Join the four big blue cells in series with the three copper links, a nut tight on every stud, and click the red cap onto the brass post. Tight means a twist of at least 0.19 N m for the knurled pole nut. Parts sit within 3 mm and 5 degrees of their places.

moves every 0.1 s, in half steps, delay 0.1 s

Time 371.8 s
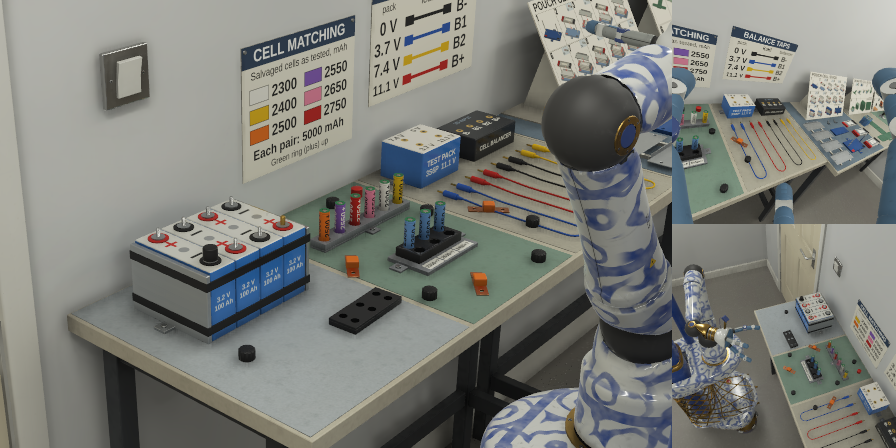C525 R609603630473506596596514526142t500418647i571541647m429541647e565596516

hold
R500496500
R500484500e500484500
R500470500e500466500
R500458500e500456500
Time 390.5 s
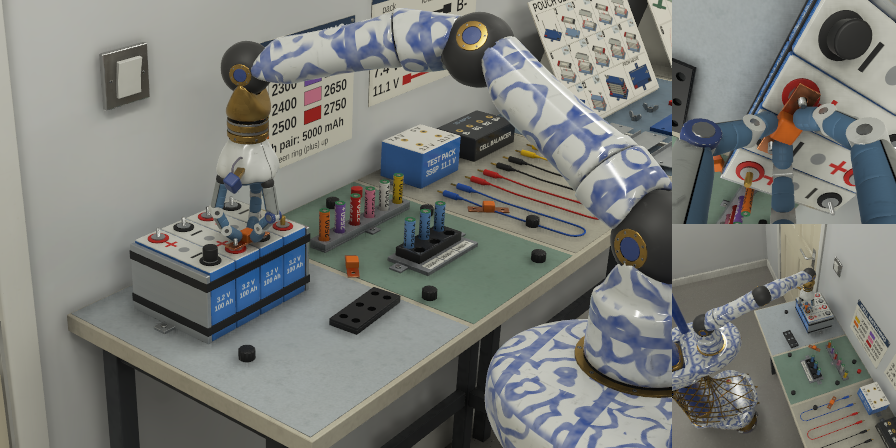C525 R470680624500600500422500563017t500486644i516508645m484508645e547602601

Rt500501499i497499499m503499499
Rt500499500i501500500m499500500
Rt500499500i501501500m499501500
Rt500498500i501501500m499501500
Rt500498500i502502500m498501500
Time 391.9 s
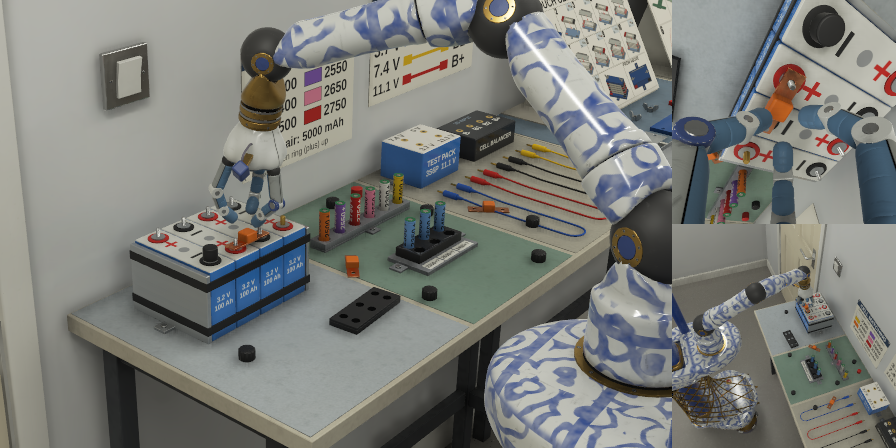C525 R470671625477596516426472561028t500479645i520511646m480511646e562583596

R505462492528498549500t500498501m499501501
R504458493519498533500i501501500e531450444
R501456498511500519500
R500458500505500510500
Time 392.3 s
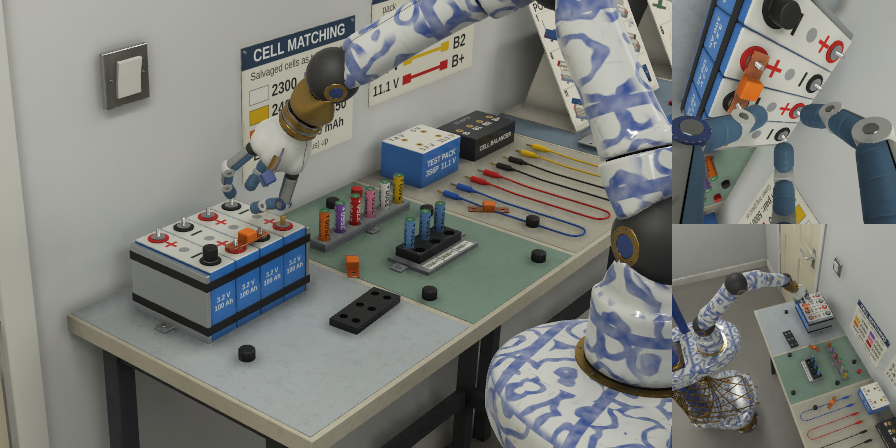C525 R470662624448579532439439551032t500476646i521512647m479512647e570571584

R498466499
R500478500502500501500
hold
R500496500
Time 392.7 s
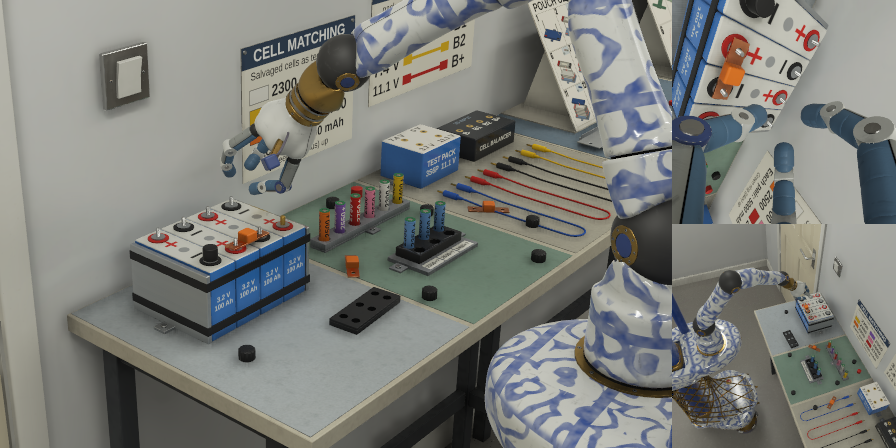C525 R470656624446577534442436550033t500476647i521512646m479512647e572569582

R500498500
hold
B501500500
B507499498
B516497495
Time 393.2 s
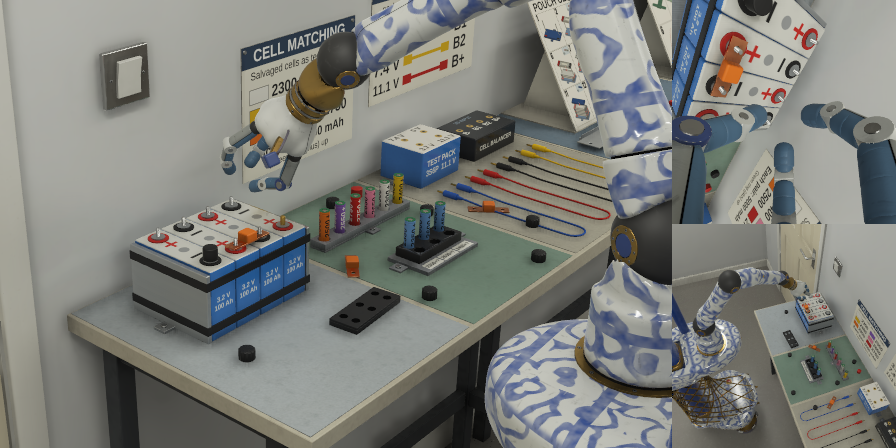C525 R470656624446577534442436550033t500476647i521512646m479512647e572569583

B526495493
B532493492
B536493491
B536493490
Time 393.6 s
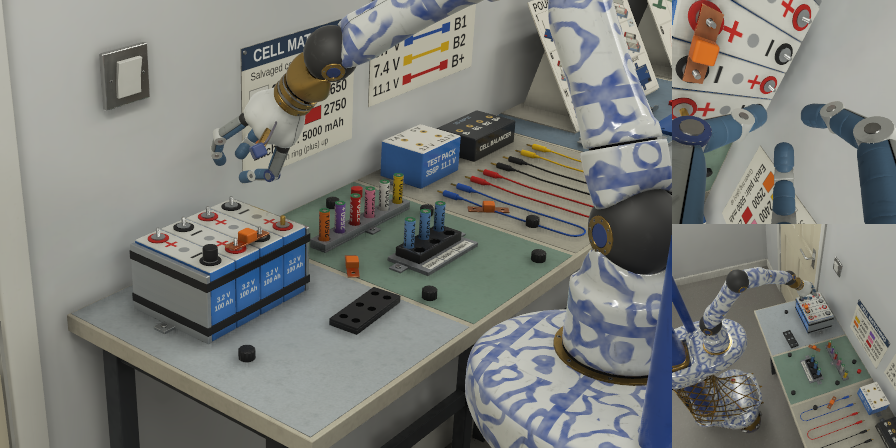C525 R464656636446577535443436552033t500476647i521512646m479512647e564569594

B535493490
B531494492
B524495494
B515497496
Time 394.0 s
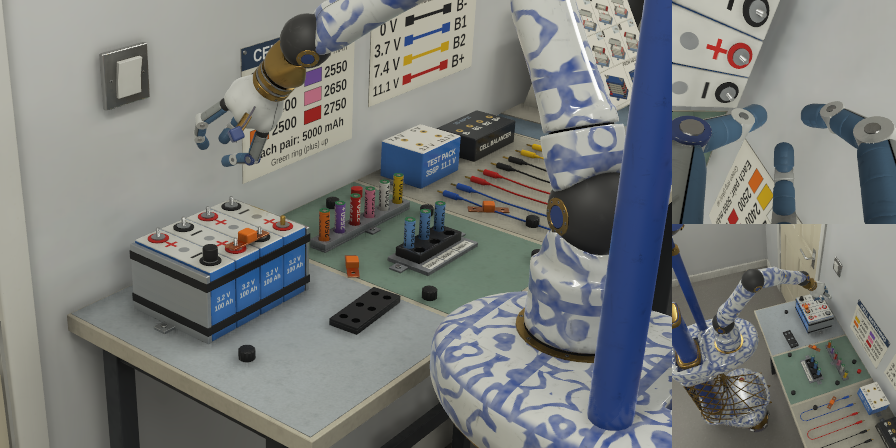C525 R457656649447577536444436553033t500476647i521512646m479512647e558569603

hold
hold
R504500500t500499500m499500500 B500500500
R519504512499502502500t500497500i503502500m497502500
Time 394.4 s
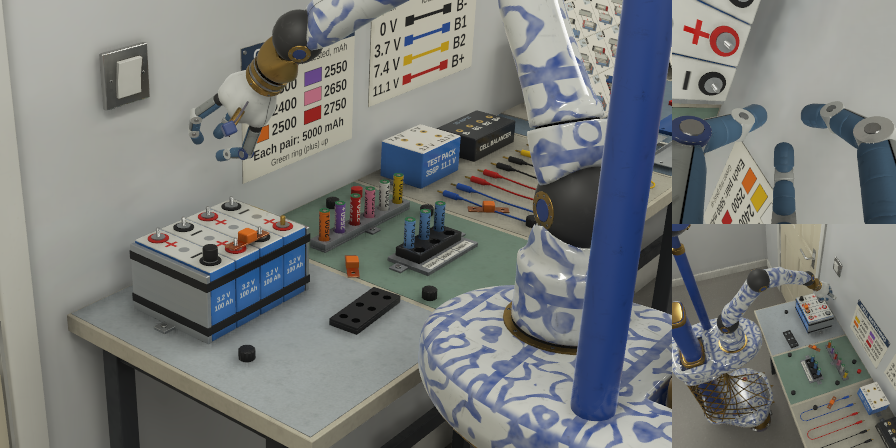C525 R455656653448577537444436553033t500476647i521512646m479512647e555569606

R537510524497504501500
R561516534497506501500m498501500
R575520546496510500500
R586524555494514498500
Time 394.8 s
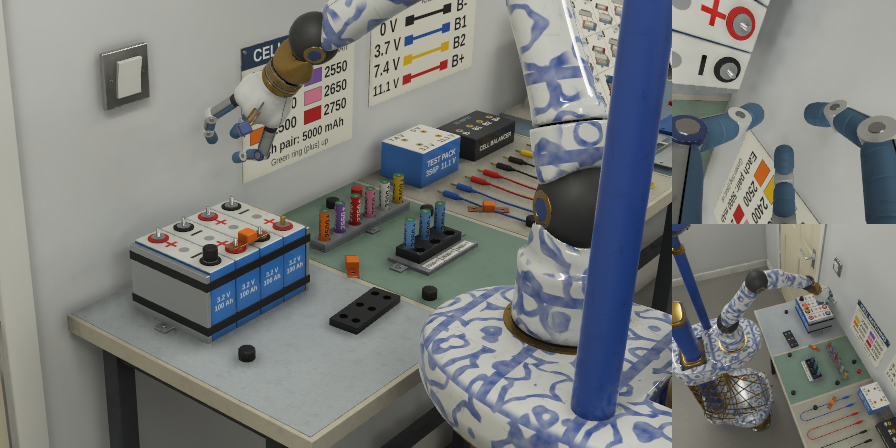C525 R465659659448577537447437556039t500473647i524514646m476514647e561568607

R594524558495516497500
R597524557495520492500
R597526557496522488500e529502511
R595528559497524486500
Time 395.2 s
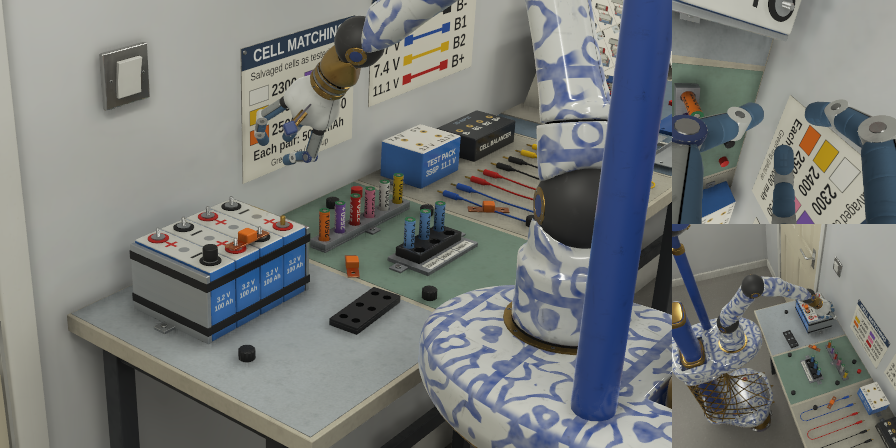C525 R483663670455580540452440564039t500473647i524514646m476514647e567567608

R595526559497526486500
R594524558496526491500
R595524559495526492500
R597526560496526495500
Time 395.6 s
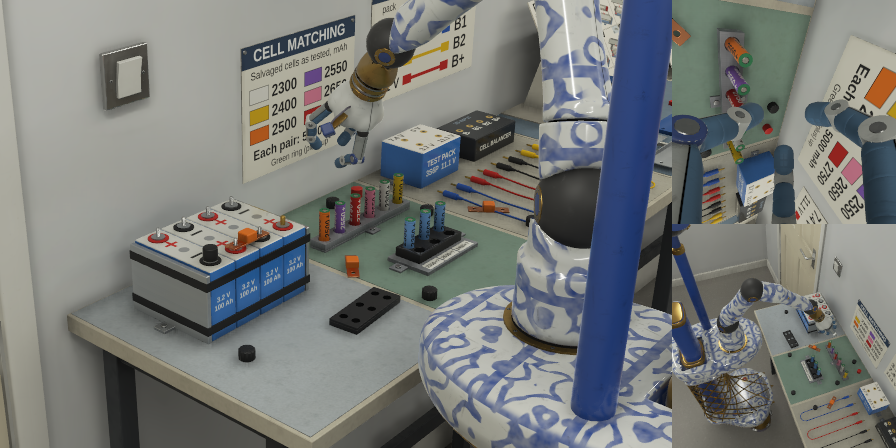C525 R506670684471584545461447575039t500473647i524514646m476514647e572569611

R597526560495526497500e525514523
R595524559492526495500e535522534
R595524559485526493500
R596524561478524490500
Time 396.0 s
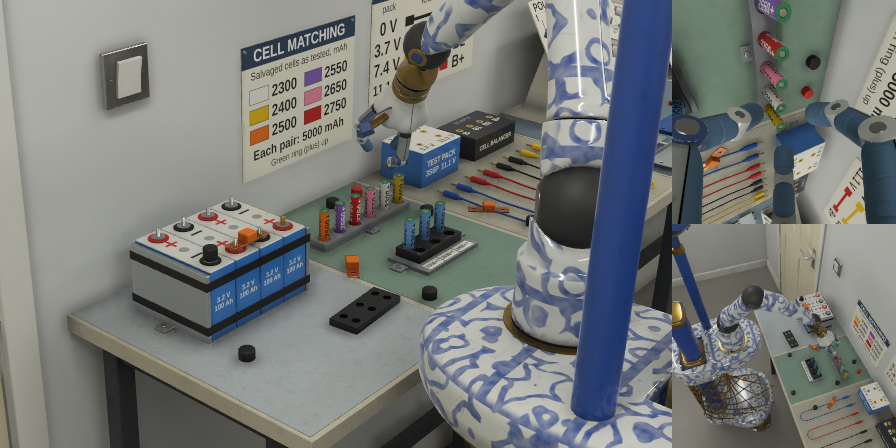C525 R528676697483588544475453584039t500473647i524514646m476514647e580573618

R596524561470522491500
R596526561468522491500
R596530561467522493500
R592534561467520493500e523588567
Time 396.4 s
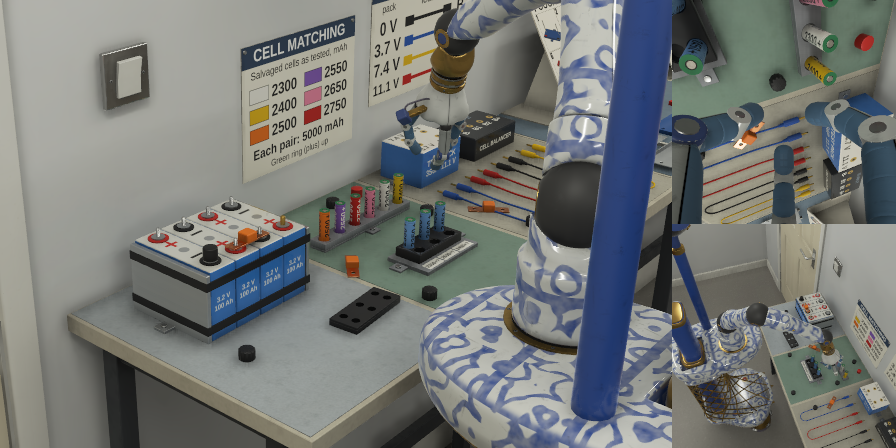C525 R549681710494597525488474596039t500473647i524514646m476514647e588587632

R588538556468516494500e515596566
R576544548474514495500e506594554
R561546539483510496500
R543548525490508496500
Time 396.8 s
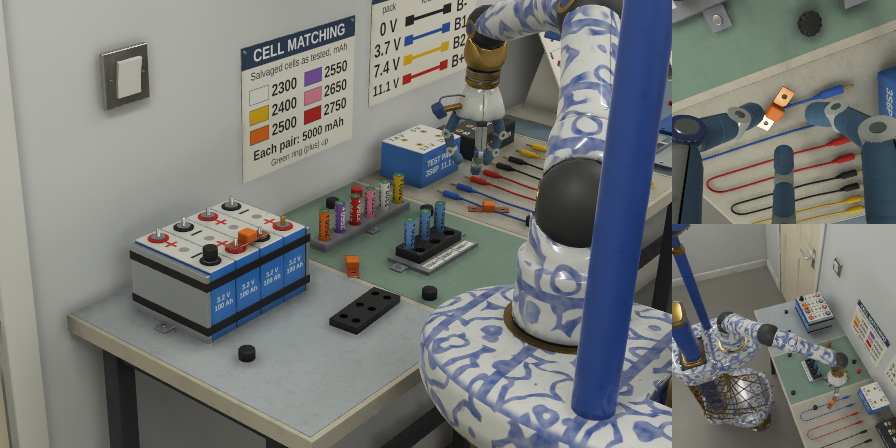C525 R565689719499600505498495600039t500473647i524514646m476514647e590603642

R525546516495504497500
R512538508498502499500
R503528502
R500514500
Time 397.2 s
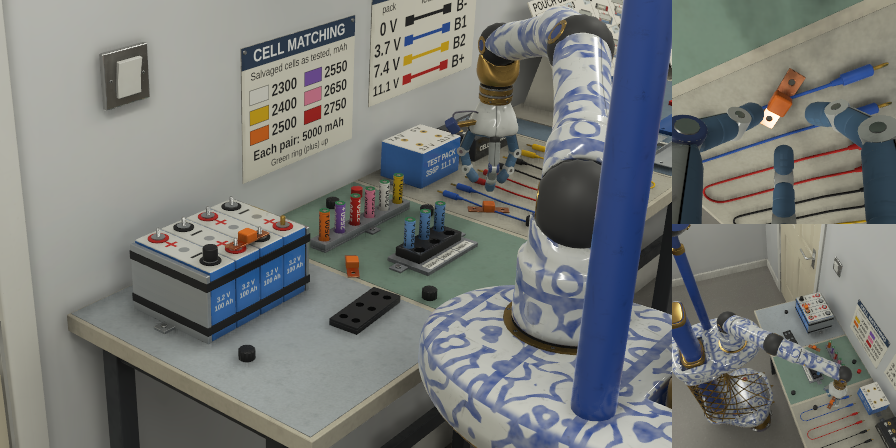C525 R571699723500600499501501600039t500473647i524514646m476514647e589614647

R499504502
hold
hold
R502518494t500502500i498499500m502499500
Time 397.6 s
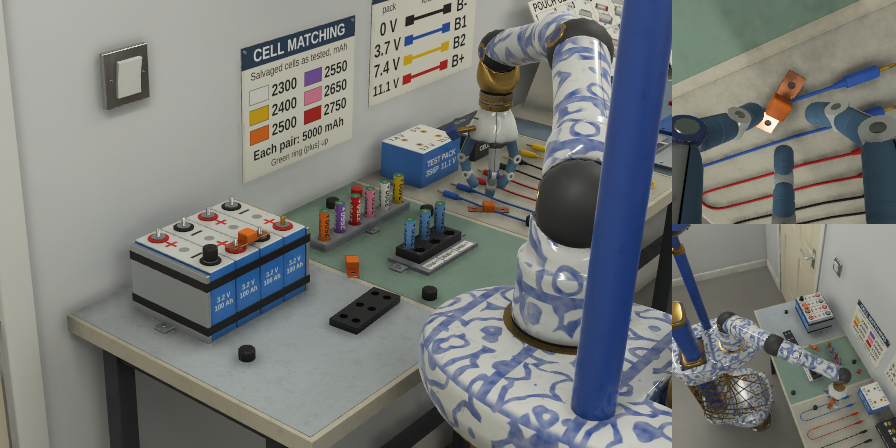C525 R571701723500600500501500600039t500473647i524514646m476514647e589615647

R505536489t500503499i496498499m505497498
R504540490t500501500i499499500m501499500
R502534497t500503499i496498499m504498499
R500520500t500500501i500500501m499501501
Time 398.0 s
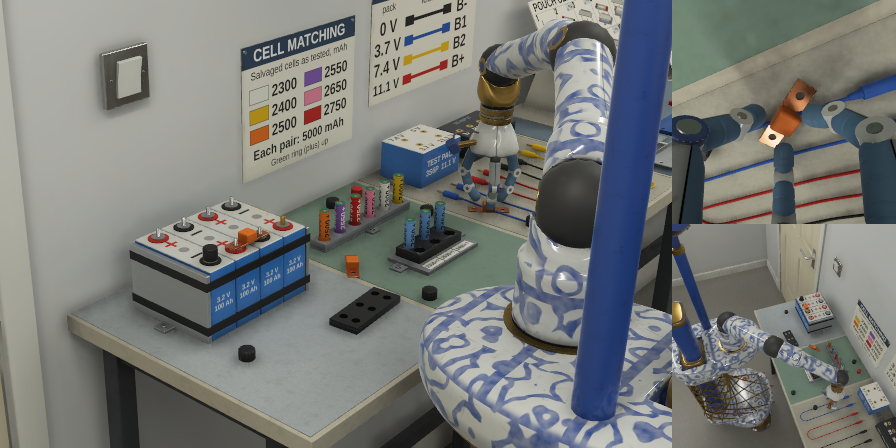C525 R572709722500600500501500600033t500475646i522512646m479512646e590617648

R500506500
hold
Rt500503500i498499500m502499500
Rt500509500i493496500m507496500
Ri494496500m506496500
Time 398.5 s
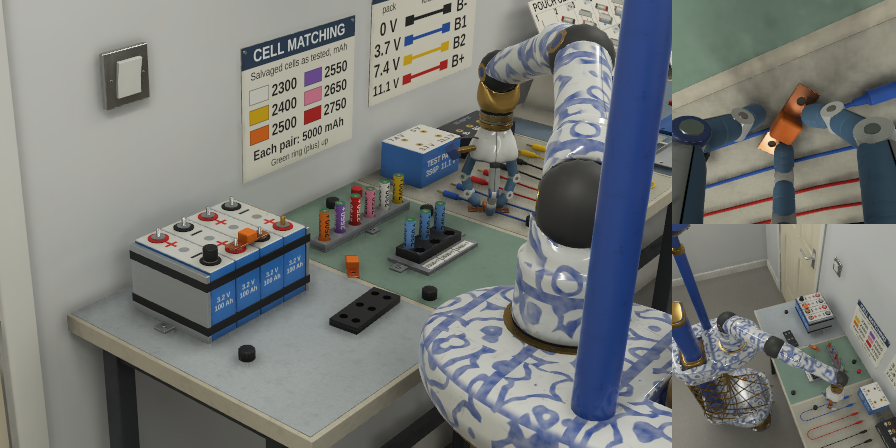C525 R572709722500600500501500600033t500476647i521512647m479512647e590618648

R500500500500498500500t500506498i493496497m507496497
Rt500509494i486492492m514492492
Rt500515491i478488486m522488486
Rt500515491i478489486m522489486
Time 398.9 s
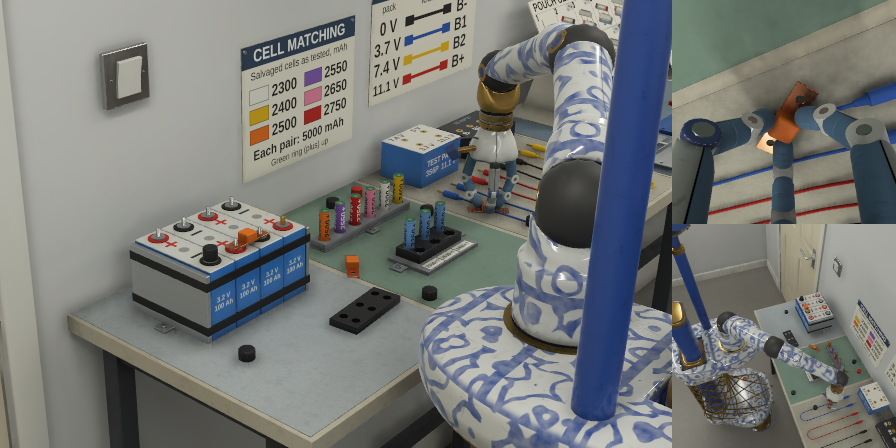C525 R572710722500600500500500600020t500483646i517508646m483508646e590618648

Rt500514493
Rt500513493i479490487m521490487
hold
hold
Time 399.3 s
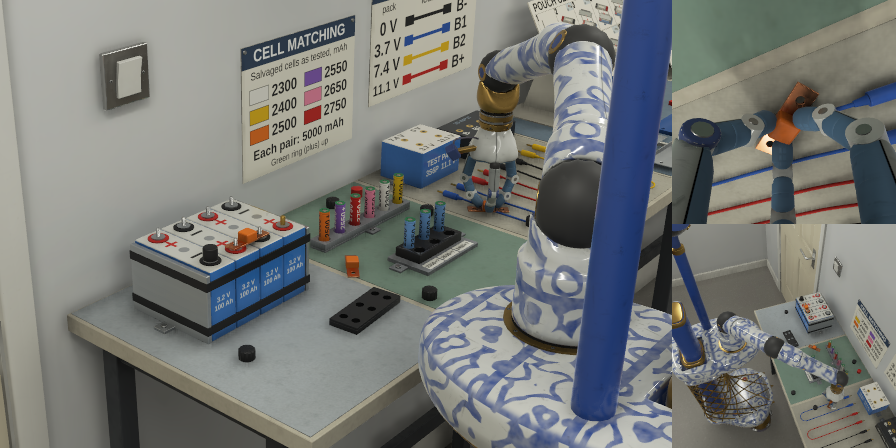C525 R572710722500600500500500600018t500485645i516508645m484508645e590618648

R500476500
R495452497502500501500
R479432484507496500500
R458424473514492500500e507416464
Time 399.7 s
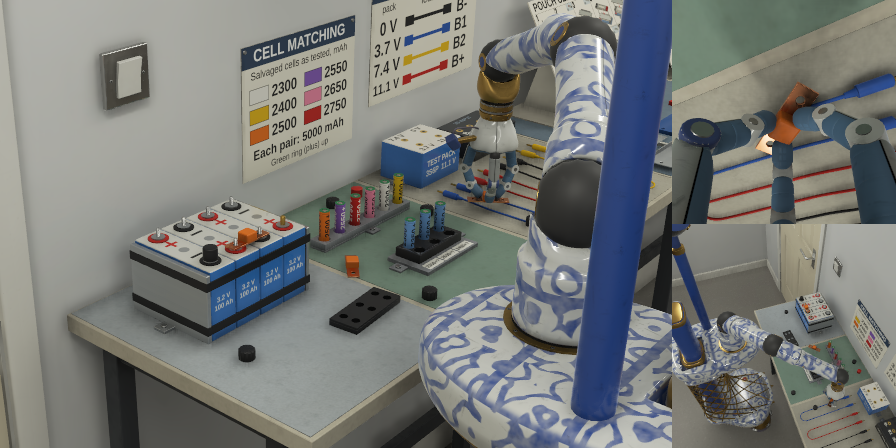C525 R570701721500600502499498600018t500485645i516508645m484508645e591610645

R433430457522486502500
R416442446527482503500
R406456440530480505500
R402466438532478506500
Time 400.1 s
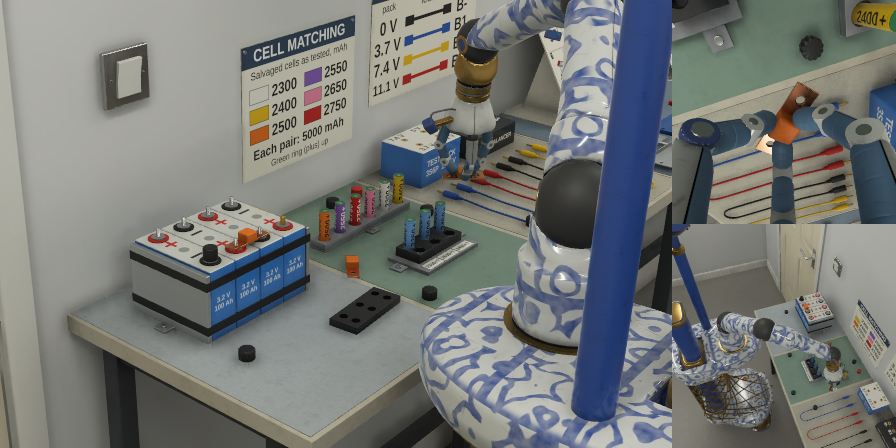C525 R556689712498598519489481598018t500485645i516508645m484508645e590594637

R402474435531476508500
R400478434528474508500e458442447
R401480436522474507500e456456453
R401480436517474506500e453466458
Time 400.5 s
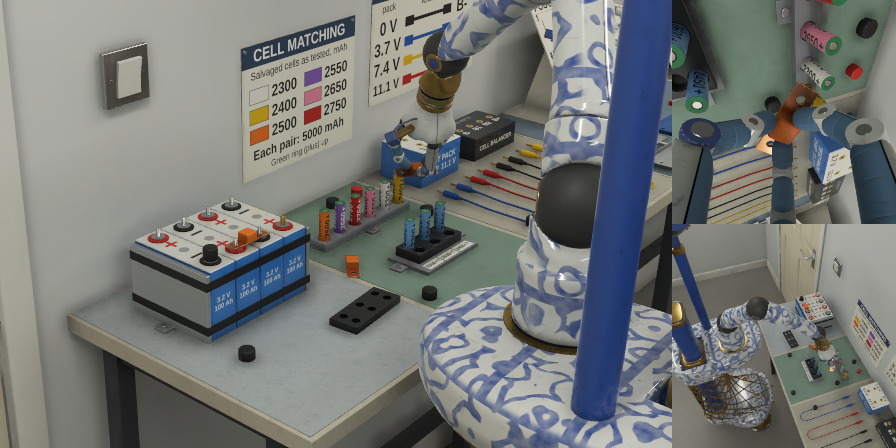C525 R532683697486590541472457586018t500485645i516508645m484508645e579575621

R400478438510472504500e461476468
R401478439503472502500e471486479
R403480440498472499500e478494490
R402478442495474497500e482502503
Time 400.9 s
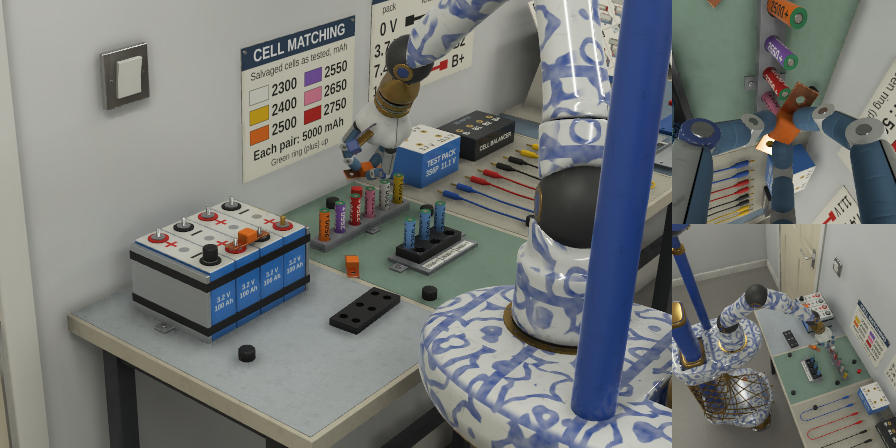C525 R513679686477588542458452577018t500485645i516508645m484508645e572572616

R399476443488474492500e484514518
R400478441481474485500e477528533
R399478443476474482500i478491487m522491487
R398478444474476478500
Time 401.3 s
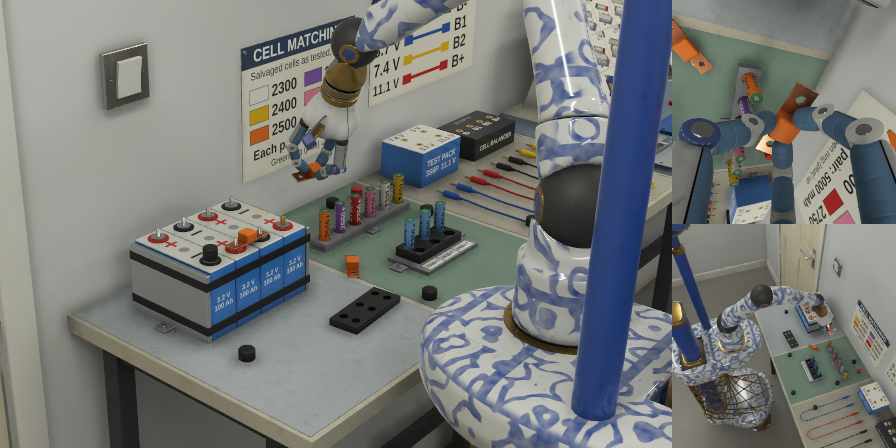C525 R488673671479595525438467571018t500485645i516508645m484508645e565577621

R400480445475480477500
R402484445475482477500
R412490448480484480500
R421496452485488483500
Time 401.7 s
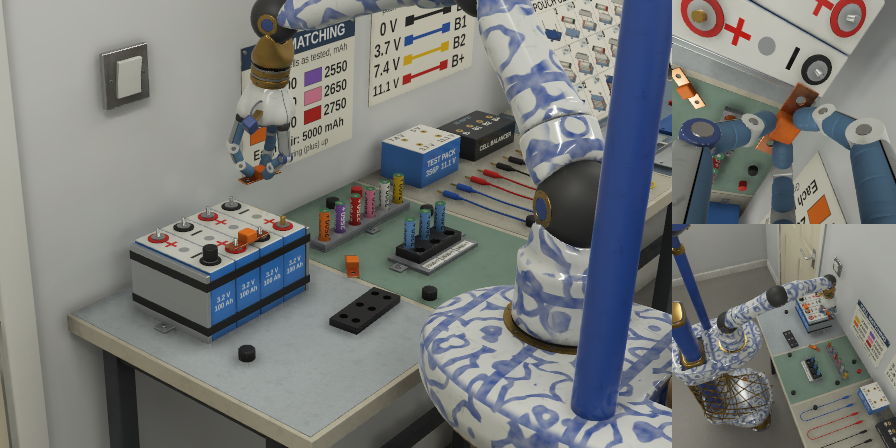C525 R467670658494600505424492565018t500485645i516508645m484508645e545589627

R435502461491492487500e424554496
R450510470495496492500
R470518483
R487522491500500500500
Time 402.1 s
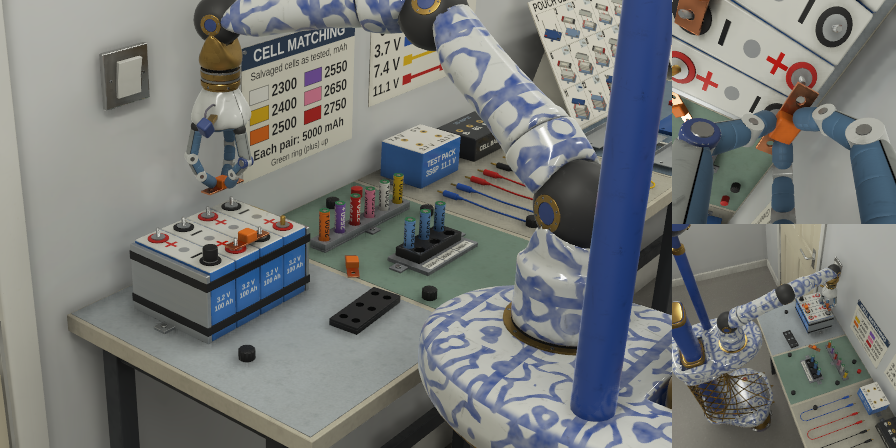C525 R457671652500600500422500562018t500485645i516508645m484508645e534598626

R497514498
hold
R502500501
hold
hold
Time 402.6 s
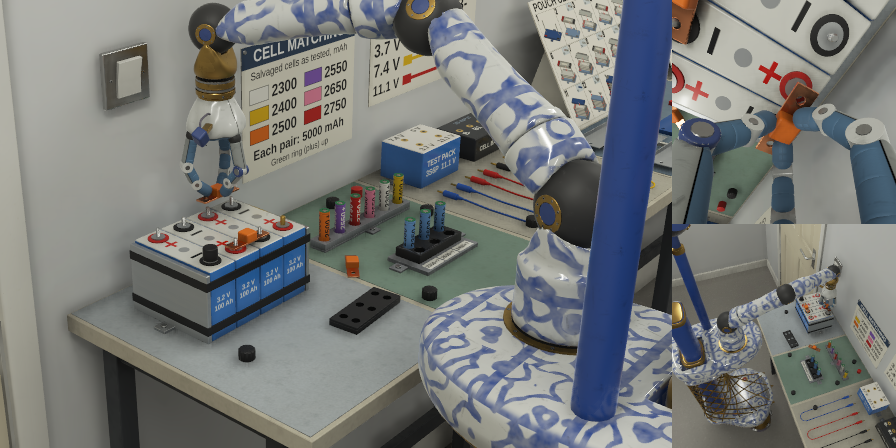C525 R456674651500600500422500562018t500485645i516508645m484508645e532599626

R502502501
R502506501
R502508501
R502508501
R502508501
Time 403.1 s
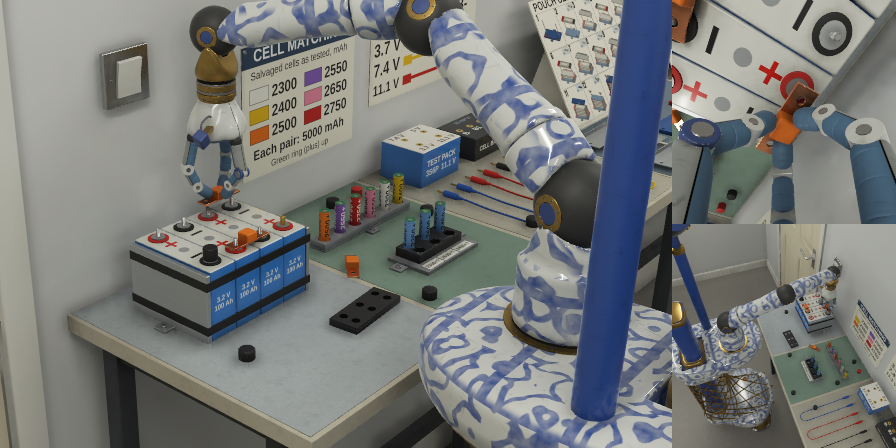C525 R456676651500600500422500562018t500485645i516508645m484508645e532600626

R502508501
R502508501
R500508500
R500508500
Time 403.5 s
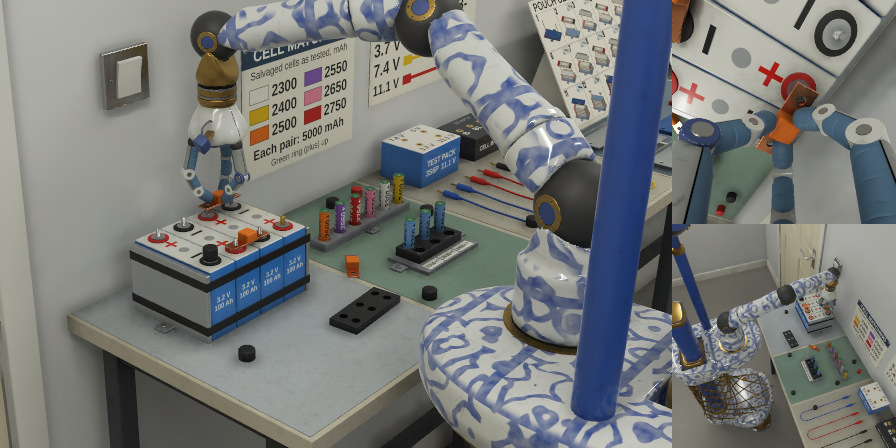C525 R456677651500600500422500562018t500485644i516508645m484508645e532600626

R500508500
R500508500t500512494i477491487m523492487
R500508500
R500508500
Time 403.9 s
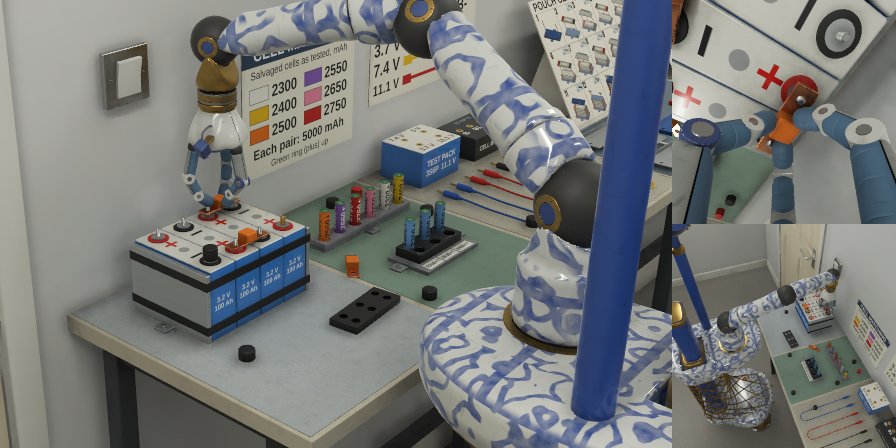C525 R456679651500600500422500562018t500485645i516508645m484508645e532601627

R500508500
hold
hold
R500500500
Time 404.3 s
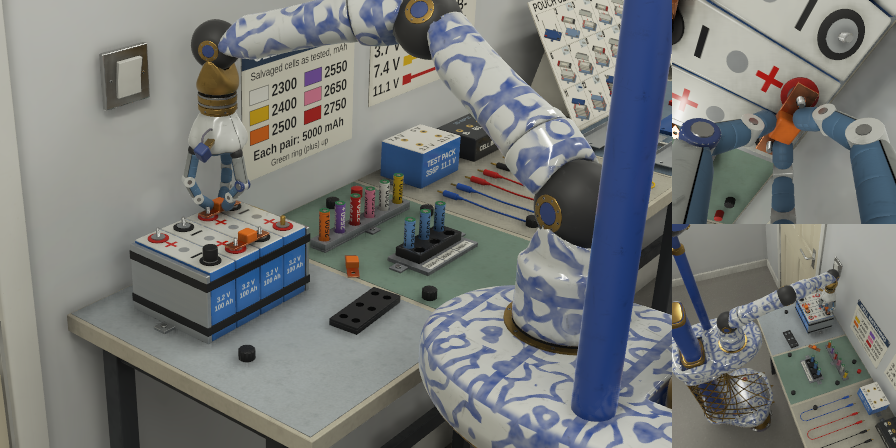C525 R456680651500600500422500562018t500485645i516508645m484508645e532601627

hold
hold
hold
Rt500507497i486495493m515495493
Rt500501499i497499499m503499499
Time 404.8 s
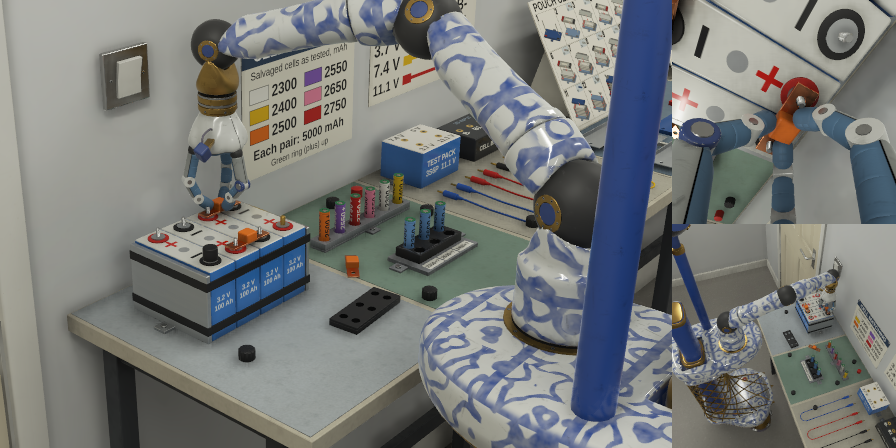C525 R456680651500600500422500562018t500485645i516508645m484508645e532601627

Rt500499500i501500500m499500500
Rt500499500i501501500m499501500
Rt500498500i501501500m499501500
Rt500498500i502501500m498502500
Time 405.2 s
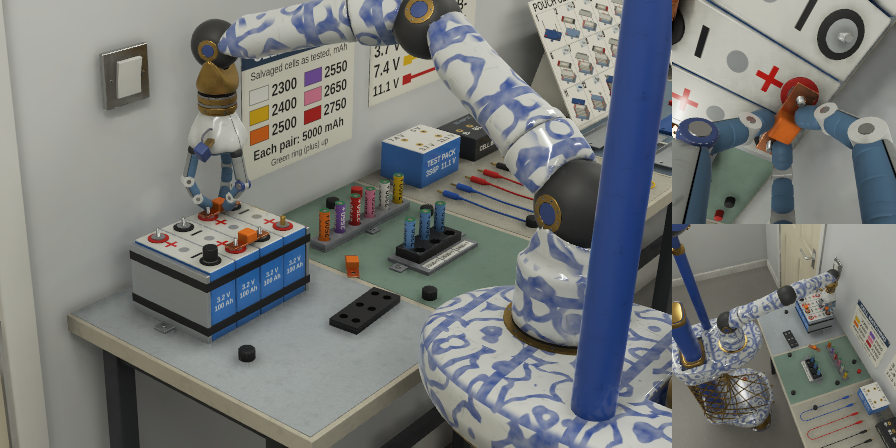C525 R456680651500600500422500562022t500482645i518509645m482509645e532601627

Ri502502500
hold
R500494500t500496500i504503500m496503500
R500474500t500494501i506504501m494505501
R509452501502498504500t500494501i504503501m496503501
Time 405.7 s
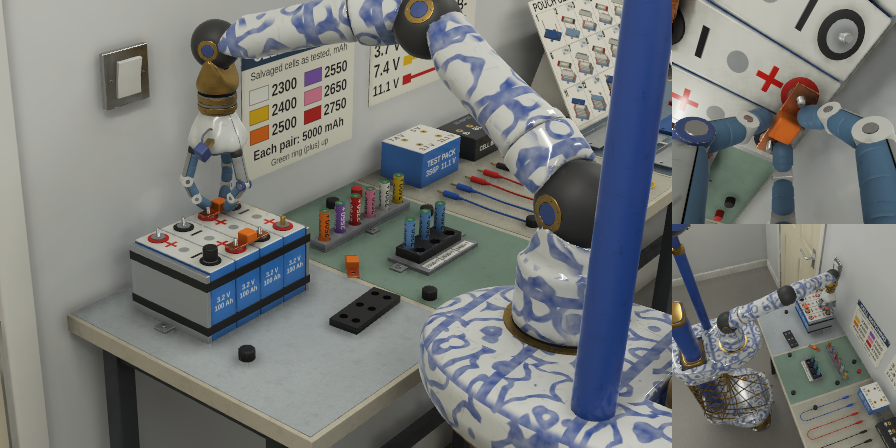C525 R456680651500600500422500562027t500480645i520510645m480510645e532601627

R528434504510492514500t500496501
R556434512523482524500t500497501
R586454517534472532500
R608480517538464529500e644400452
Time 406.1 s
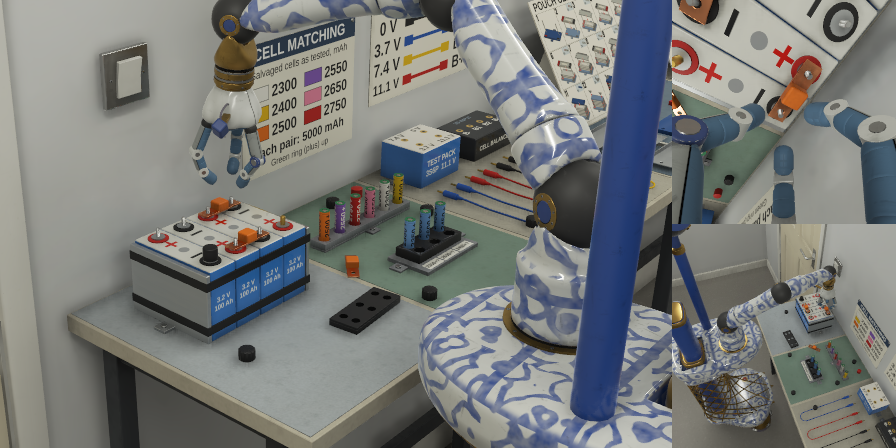C525 R464667654487598512417482553038t500473647i524513646m476513646e552581621

R618504516534460514500
R614522518522458495500
R606534523507458478500
R598544525491460466500
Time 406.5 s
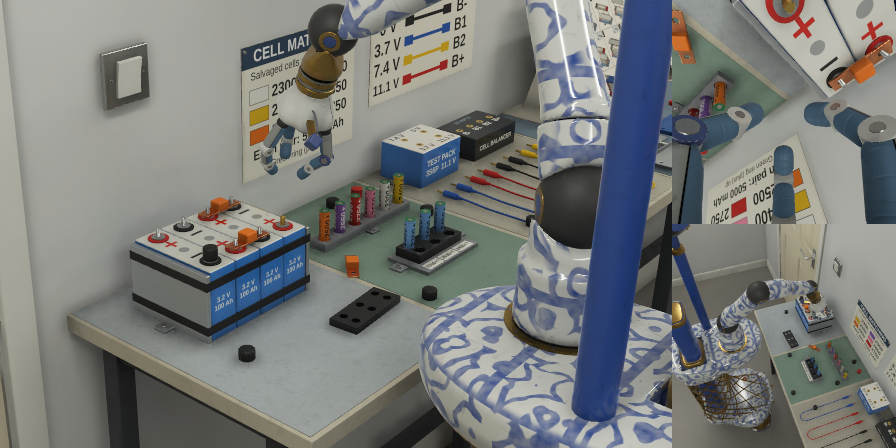C525 R486667658473593527409467525039t500473647i524513646m476513646e569571614

R586558524476462459500
R568570520470468462500e509572582
R546578513473476471500e498572574
R526574507482482484500
